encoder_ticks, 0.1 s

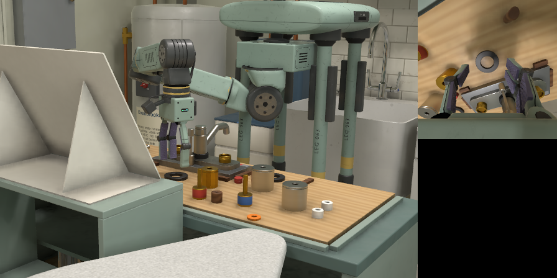R joints 50 106 -76 105 -71 99 81, 689 41 65, 0 0 -100, -39 -92 0, 74. Torso joints 573. Camera 1732 893 412, -79 -57 -22, -59 81 2
2617,3249,1178,3241,1237,3171,2973,74,573

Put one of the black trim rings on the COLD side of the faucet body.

2620,3243,1170,3250,1227,3161,2981,74,573
